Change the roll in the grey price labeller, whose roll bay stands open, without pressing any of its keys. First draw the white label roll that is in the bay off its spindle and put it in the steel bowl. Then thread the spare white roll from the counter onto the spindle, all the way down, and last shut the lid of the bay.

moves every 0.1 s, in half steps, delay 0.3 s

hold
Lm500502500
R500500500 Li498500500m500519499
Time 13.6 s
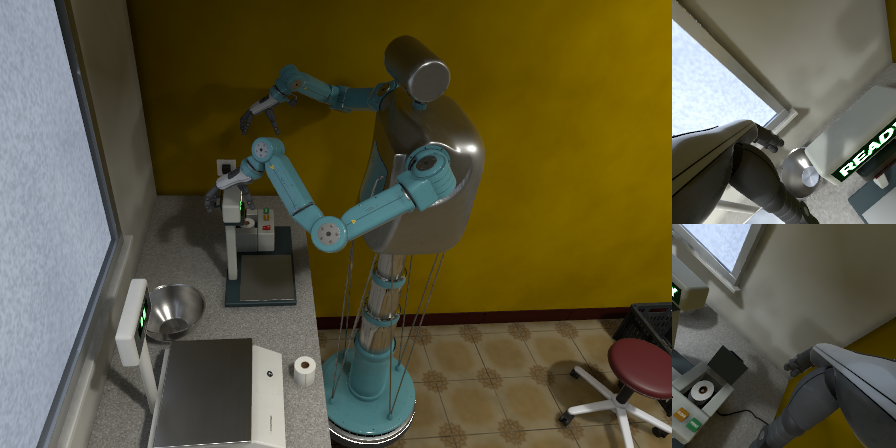C538 R452709651500600500401500487096t515488623i521606624m504606625e523693699 L444713542500600500599500513096t515512623i521394624m504394625e515700501

Li496500500m500544485
Li495500500m501555462
Lm502541456
Li498500500m502517469
hold
Lm500501494
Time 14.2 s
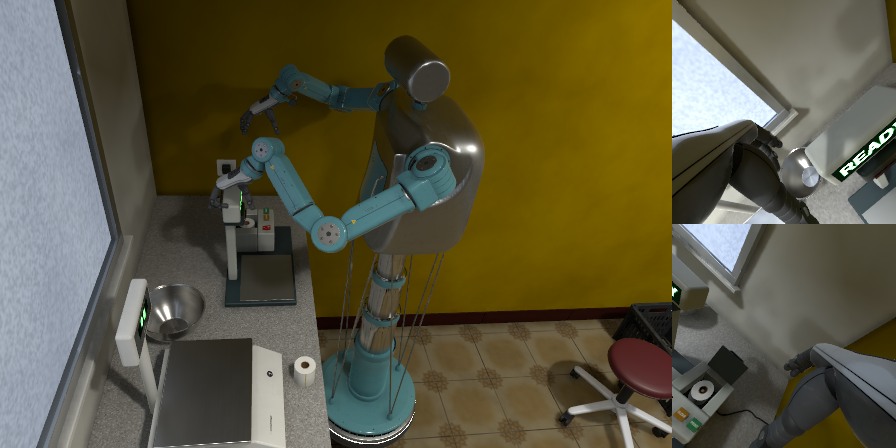C538 R452709651500600500401500487096t515488623i521606624m504606625e523693699 L444713542500600500599500513073t515512623i516395624m505452591e515700501

Li500501500m500500496
R496496502 L503490505500502500500t500494501i499506501m500500497
R490492503499502498500 L509474513499506503500t500489501i499511501
R480484506499504498500 L516454530500512504500t500488501i500514501
R471476509496506497500 L520440550500520504500t500487500i500507500e480462501
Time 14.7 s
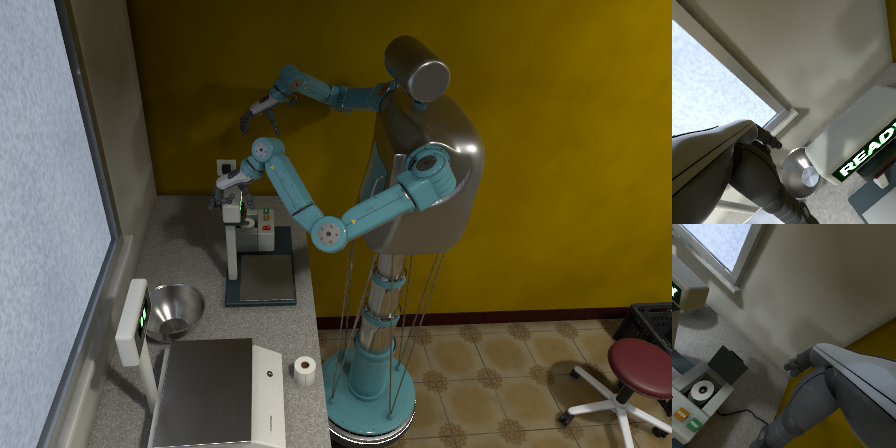C538 R451708651500600500401500487096t515488623i521606624m504606625e523693699 L445712542500600500599500512066t515509624i515399625m506456575e515700501

R459466513496508497500 L521436573500528504500t500492501i500508501m500500499e471442504
R452460517496510497500 L516444589499532503500t500498500i500502500e467430511
R446458518497512495500 L509458602500534500500t500497500i500503500e467426520
R444456519497512495500 L503468607499534498500t500487500i501511500m500500498e470424529
R446456518495512496500 L501476611501534497500t500499500i500501500m500500501e474436548
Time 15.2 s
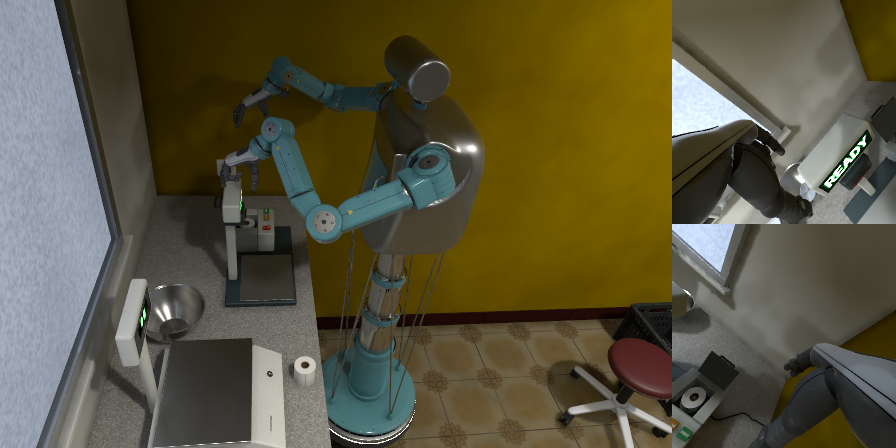C538 R443701654502600497400502493096t515488623i521606624m504606625e516690694 L449698557496600500600504493046t515495625i515412626m506456574e509689503

R446456518496512497500e464452479 L499478612501534497500i500498500m500500501e480454565
R446456518496512497500 L497480613501536497500
R447454519496512497500 L497480613501536497500e489456576
R454460516496510497500 L500480609501534497500e494440569
R461466512497508499500 L499480603502532499500e497430567
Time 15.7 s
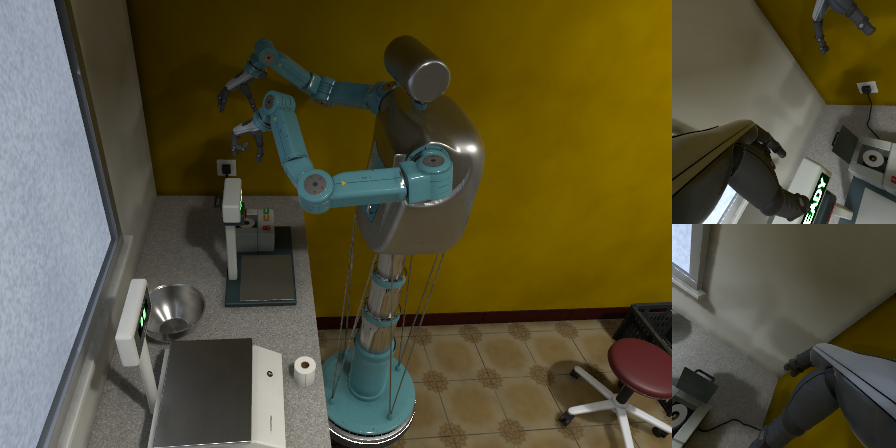C538 R427688659507599492400508505096t515488623i521606624m504606625e504680687 L450691589499600500591501459043t515493625i515414626m506456574e503674517

R471476509499506498500e484464483 L498484585502526499500e502442558
R480484506499504498500e492468493 L498488560502518499500e506458545
R488488504 L497492533501510502500e505478527
R494496501501502502500 L499498512e502494508
Le499496498
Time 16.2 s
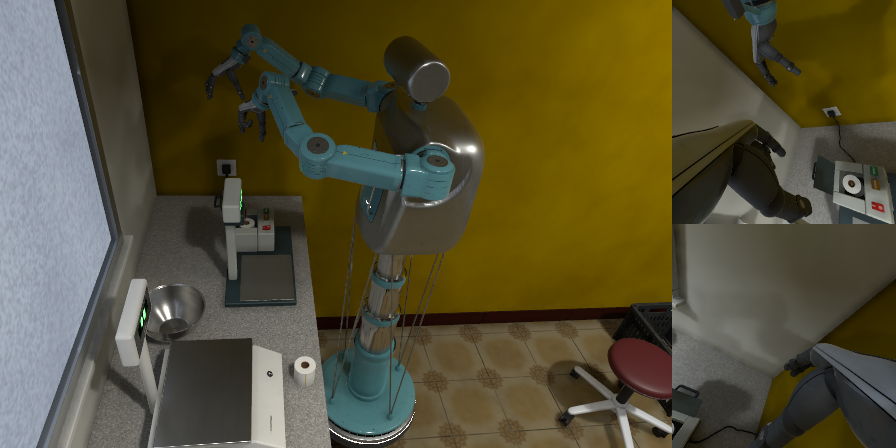C538 R419682662509599490401510510096t515488623i521606624m504606625e498670680 L450687610501600499580499440044t515494625i515413626m506456574e504659534

hold
hold
hold
hold
R500502500
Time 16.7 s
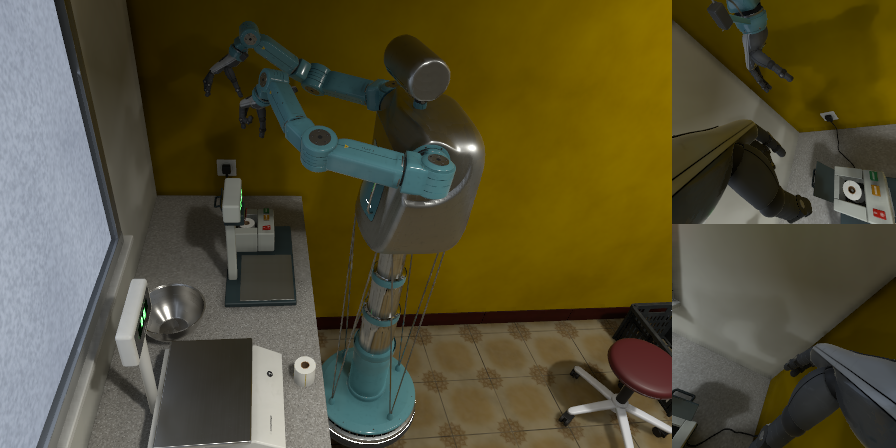C538 R419681662508599490401510511096t515488623i521606624m504606625e498669680 L450687611500600500579500439044t515494625i515413626m506456574e504658535

R500506500e502502504 L500504500e501508502
R500512500e503506505 L500512500e500522504
R501518502e504512507 L498520501e501532506
R500524500e504518507 L498526501e501538506
R500534500e502524508 L500534500e497546504
R499542498e504532507 L500540500e496552502
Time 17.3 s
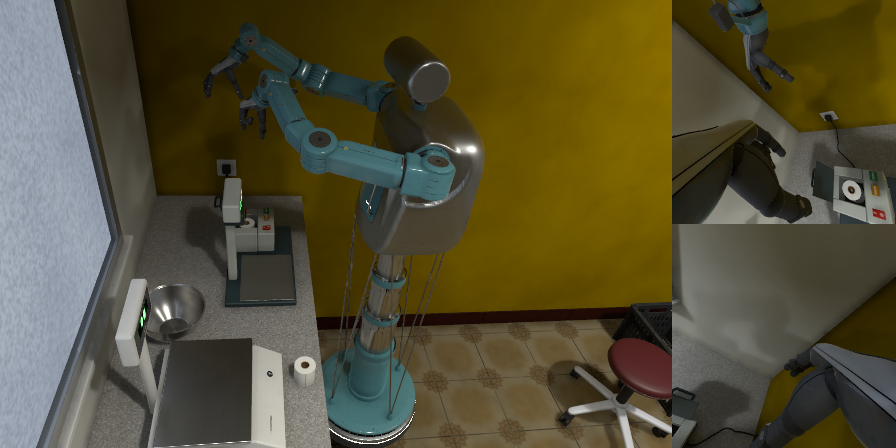C538 R419683662509599490401510511096t515488623i521606624m504606625e499670681 L450688611500600500579500439044t515494625i515413626m506456574e504661536

R500548500e505536509 L500548500e498554501
R500540500e504532507 L500542500e496546502
R500538500e501532506 L500538500e498542501
R500540500e499536503 L500540500e496546502
R500542500e499538503 L500542500e496548502
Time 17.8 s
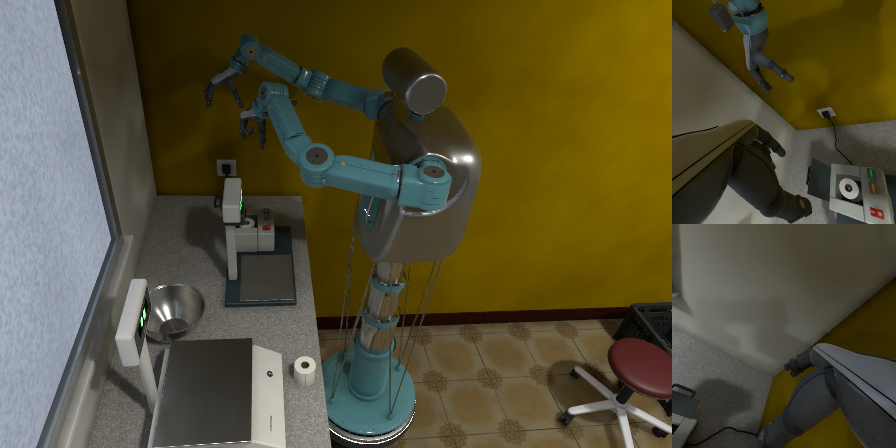C538 R419694662509599490401510511096t515488623i521606624m504606625e500678684 L450700611500600500579500439044t515494625i515413626m506456574e503674536

R498540501e499538503 L500542500e496548502
R500544500e500540504 L500544500e496552502
R500544500e500542504 L500542500e496550502
R500546500e500544504 L500546500e496552502
R500540500e499538503 L500540500e496546502
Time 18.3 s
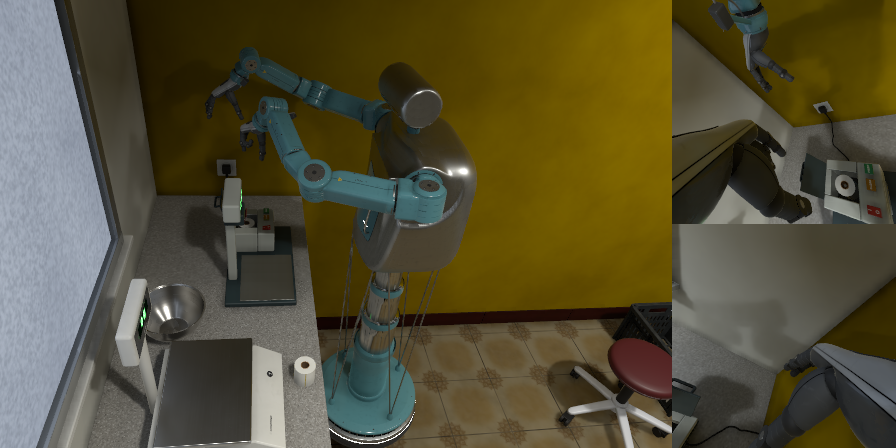C538 R418704662509599490401510511096t515488623i521606624m504606625e500688685 L450710611500600500579500439044t515494625i515413626m506456574e503687537

R500534500e499532503 L500536500501500497500e496538502
R500534500e499532503 L500536500e496538502
R500536500e499534503 L500536500500500500500e496540500
R500534500499500498500e496534502 L500534500e496540500
R498538501e497536504 L498538501e496544500
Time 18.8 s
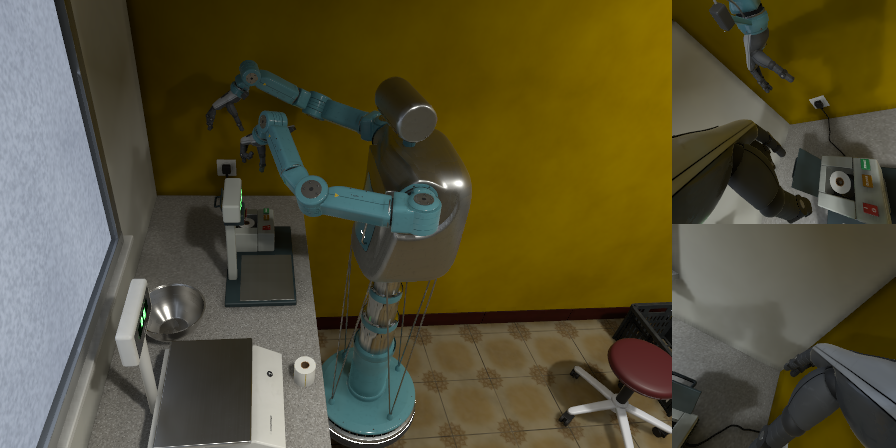C538 R419715662508599490401510511096t515488623i521606624m504606625e500698686 L450720611501600500579500439044t515494625i515413626m506456574e502699537

R500544500e497542504 L500542500e494548501
R500546500e498544505 L500544500e496550500
R500540500e498538505 L500540500e496544500
R500534500e497534504 L500536500e494540501
R500534500e497538504 L500534500e494542501
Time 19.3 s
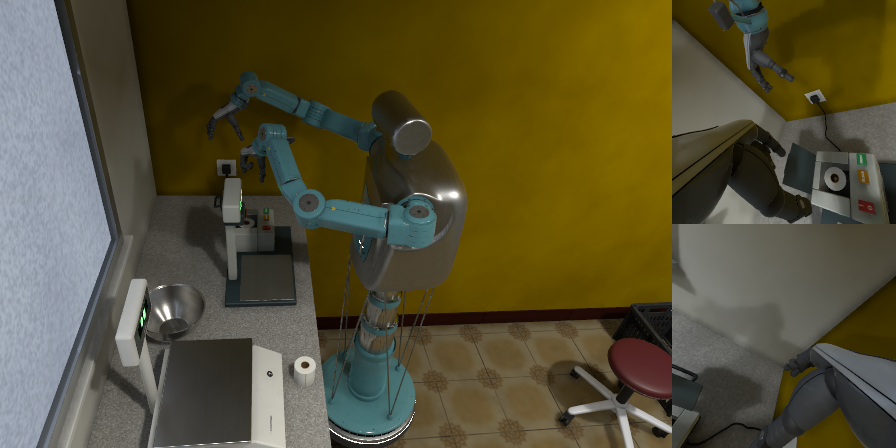C538 R418725662509599490401510511096t515488623i521606624m504606625e499709687 L450731611500600500579500439044t515494625i515413626m506456574e501711537

R500542500e498542505 L500540500e494548501
R498542501e498540505 L500542500e494548501
R500538500e497538504 L500538500e493542499
R499534498e496536505 L500534500e493540499
R500542500e497542506 L500542500e491548500
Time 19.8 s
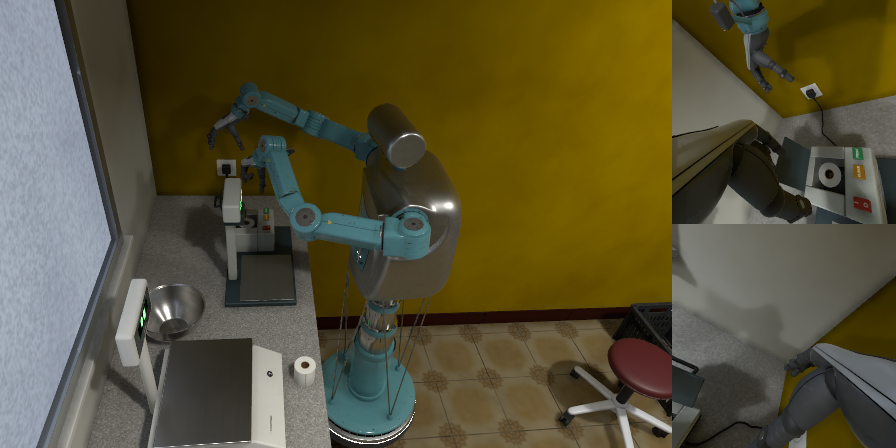C538 R418737662509599490401510511096t515488623i521606624m504606625e499719688 L450742611500600500579500439044t515494625i515413626m506456574e499723537

R500546500e497546506 L498546501e492554502
R500544500e497544506 L498544501e492552502
R500542500e497542506 L500542500e491550500
R500542500e497544506 L502542499e490550498
R500544500e497546506 L500544500e491552500
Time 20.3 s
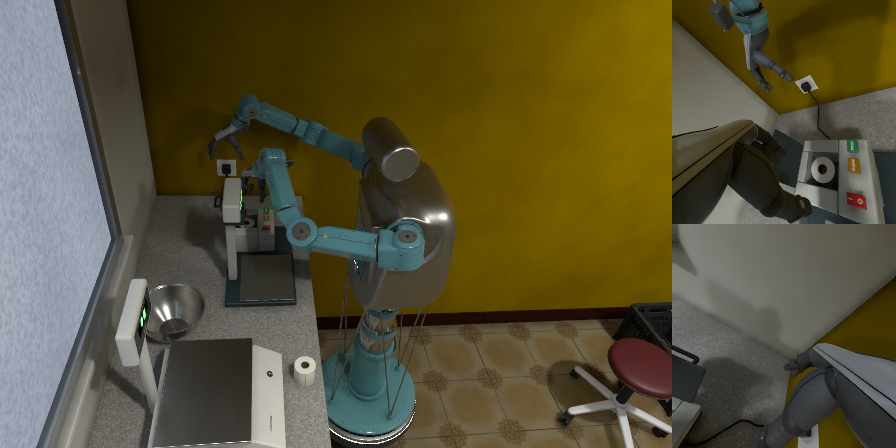C538 R418747662509599490401510511096t515488623i521606624m504606625e498730690 L450752611500600500579500439044t515494625i515413626m506456574e497736537

R500540500e497542506 L499542498e491550500
R500538500e497540506 L500540500e491548500
R500538500e497540506 L500538500e490548503
R500538500e497542506 L500536500e490548503
R501532502e495540507 L500532500e490546503
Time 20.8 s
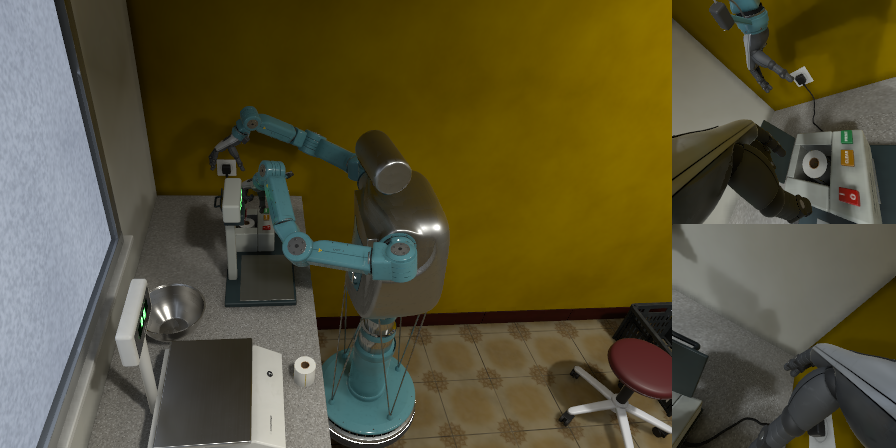C538 R418758662509599489401510511096t515488623i521606624m504606625e497741691 L450764611500600500579500439044t515494625i515413626m506456574e495749537

R503524501e494532506 L503524501e491538505
R502516499e497522504 L503516501e494528506
Le498514505
hold
hold
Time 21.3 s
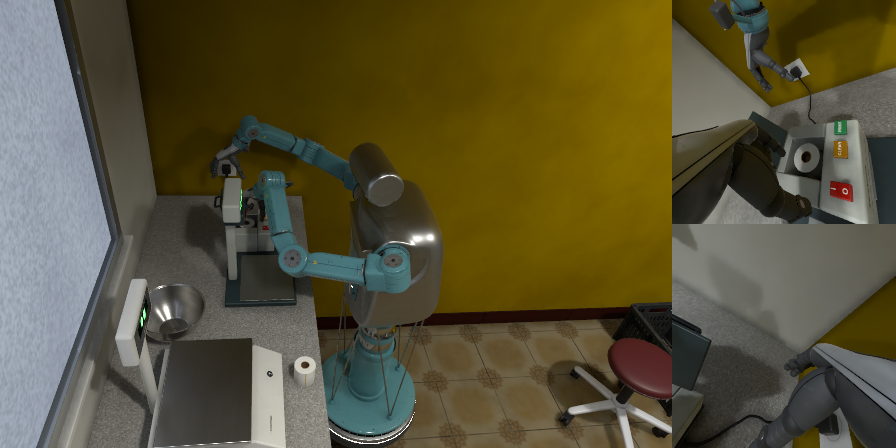C538 R419766662509599490401510511096t515488623i521606624m504606625e496750693 L450771611500600500579500439044t515494625i515413626m506456574e492760538

hold
hold
R500502500
L497504506
L486510517e500486504
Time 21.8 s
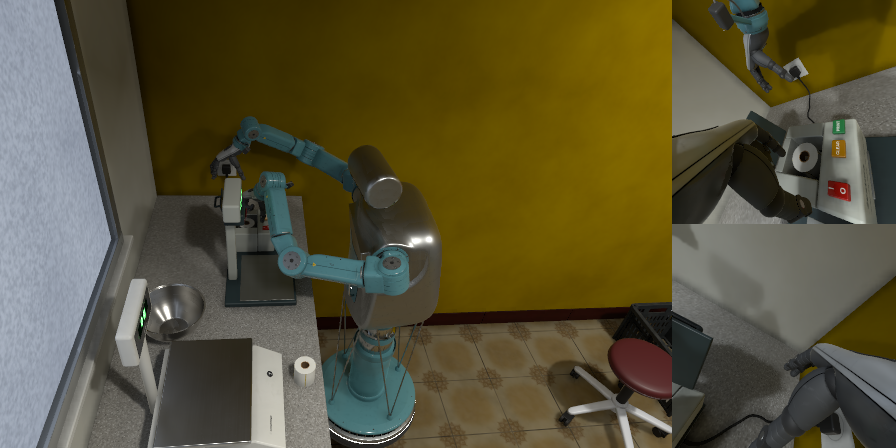C538 R419766662509599490401510511096t515488623i521606624m504606625e496750693 L450771611500600500579500439044t515494625i515413626m506456574e492760538

L475516529e499470512
L466520539e502462521
L467524540e505464527
L473528535e507474526
L481530524e505488518
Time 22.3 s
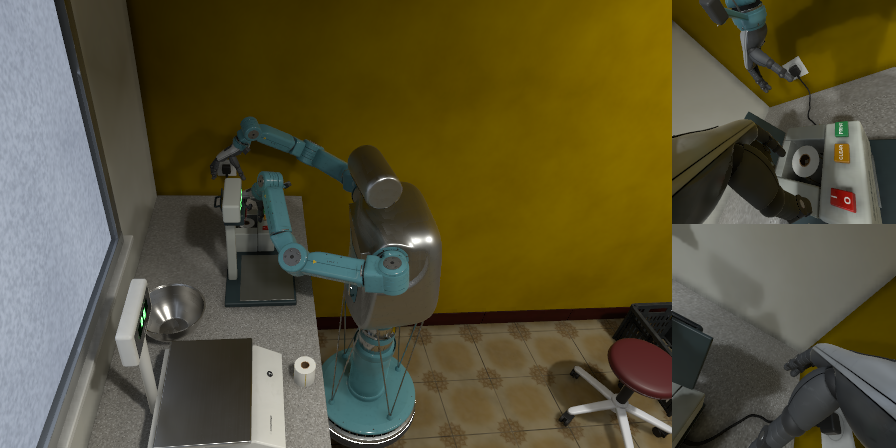C538 R419766662509599490401510511096t515488623i521606624m504606625e496750693 L446774616501600500579499439044t515494625i515413626m506456574e493755542

L489534513501500502500e502498504
L497536506e498502492
L499534503e497500490
L500532500e496500488
L500530500e497498490
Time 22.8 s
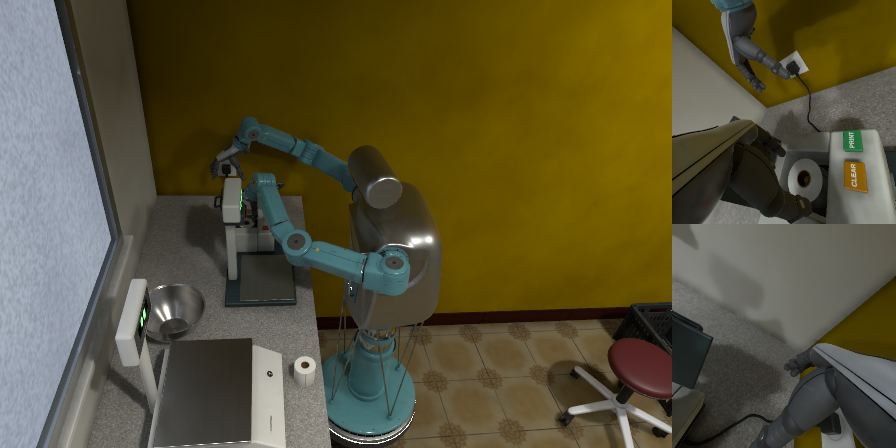C538 R419766662509599490401510511096t515488623i521606624m504606625e496750693 L441782622500600500579500439044t515494625i515413626m506456574e494751545

L500530500e498500492
L500526500e499502494
L500520500e498504496
Li500499500
hold
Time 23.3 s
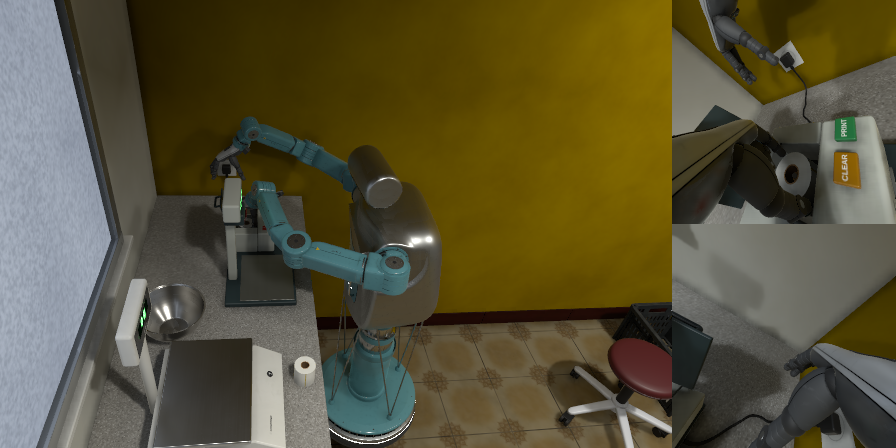C538 R419766662509599490401510511096t515488623i521606624m504606625e496750693 L441790623500600500579500439044t515494625i515413626m506456574e493751543

L500502500t498501499
Lt498496500i500504500
Lt498491500i500510500
Lt499489500i500510500
Lt500497500i500502500
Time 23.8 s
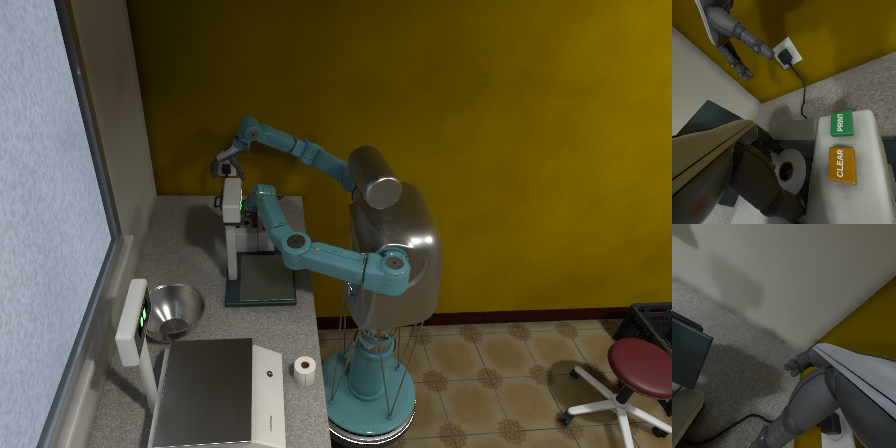C538 R419766662509599489401510511096t515488623i521606624m504606625e496751693 L441792623500600500579500439042t516492624i515415626m506456574e493751543

Lt501487499i502511499m500500497
Lt502477496i503522496
Lt502475496i503525496m500500497
Lt501472494i502527494m500500497
Lt502472495i502527494m500500497
Lm500500497
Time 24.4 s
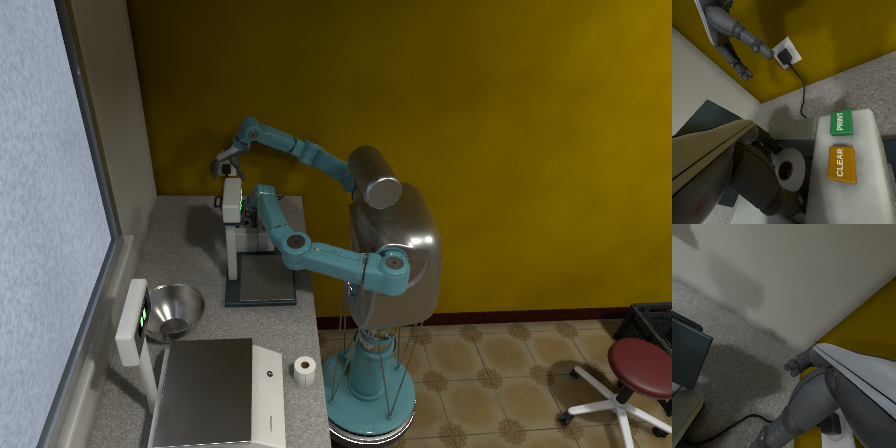C538 R419766662509599490401510511096t515488623i521606624m504606625e496751693 L441792623500600500579500439035t515488625i516419626m506456571e493752543

Lm500500497
L500490500
L500474500m500500497e500472500
L502454499e500452500
L502438499m500500497e504440500
L500428500e508432507
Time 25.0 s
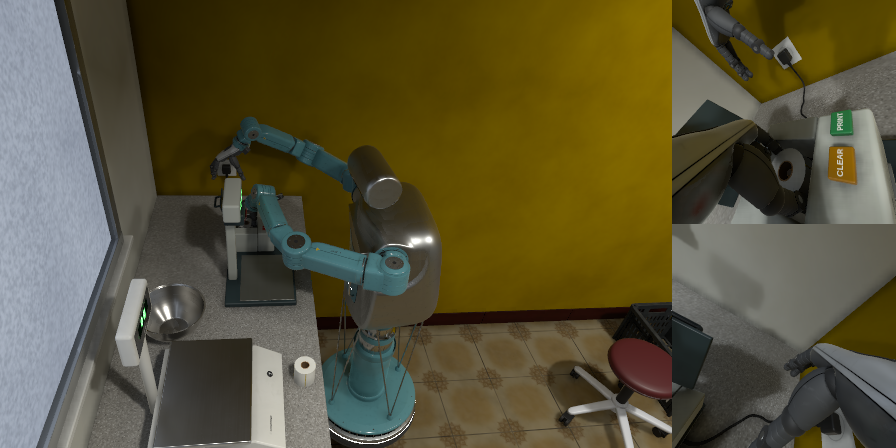C538 R419766662509599490401510511096t515488623i521606624m504606625e496751693 L441791623500600500579500439035t515488625i515419625m506456567e493749543

L500420500e512436509
L513422486e507440487
L536434465e498444446
L555456441e493456411
L570480428e493472395
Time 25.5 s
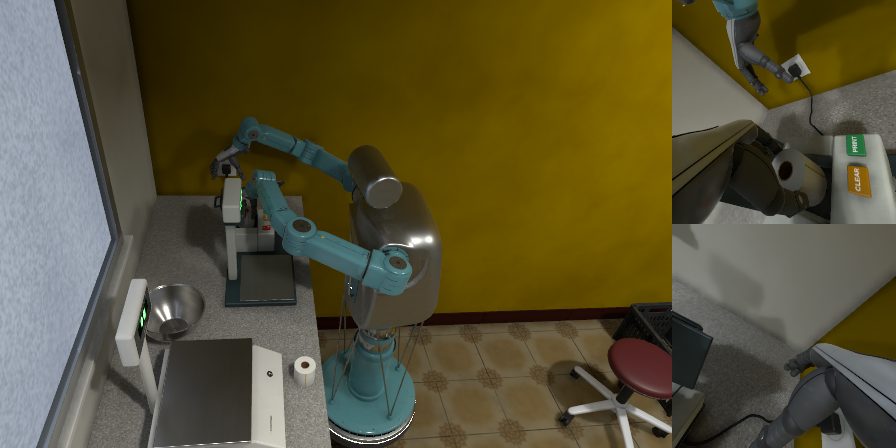C538 R419766662509599489401510511096t515488623i521606624m504606625e496750693 L441773622500600500579500439035t515488625i515419625m506456563e495733542

L573496420e499480392
L570504415499498498500e507482394
L560504409499494498500
R500500500501500502500 L553504404499492498500
L540508397501490497500e519514404
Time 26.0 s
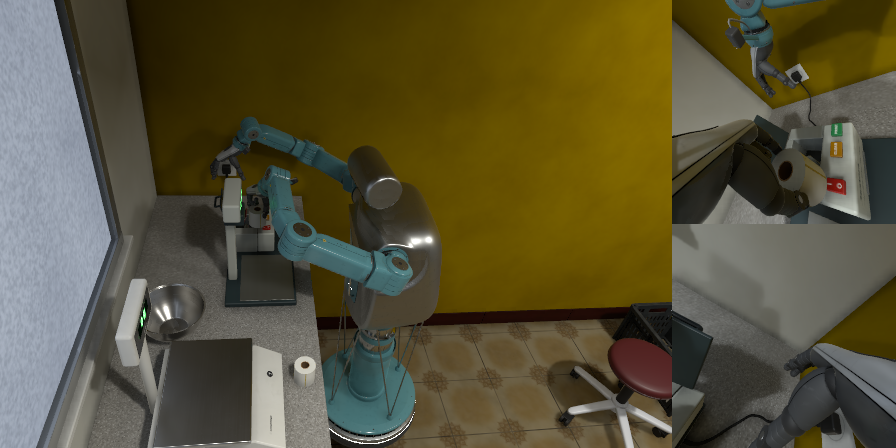C538 R419766662509599489401510511096t515488623i521606624m504606625e496751693 L457766605499600500579501439035t516488625i515419625m506456563e494725516

L526508393501486497500
L518508390499484498500
R503496501 L514504390499482498500
L507506390499482498500
L498508390499482498500
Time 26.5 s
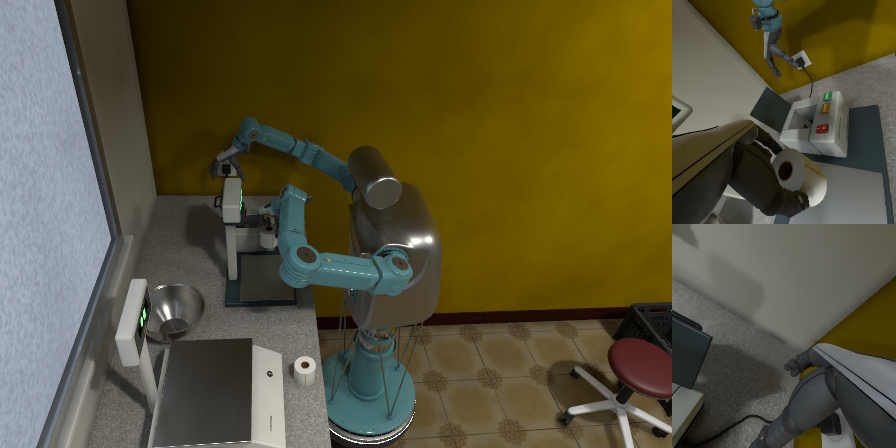C538 R418766662509599490401510511096t515488623i521606624m504606625e496751693 L467767579499600501585501447035t516488625i515420625m506456563e500726490

L489508390499480498500e555514425
L479506393499480498500
L464504399497480499500
L447506406497480499500
L430504417500482500500
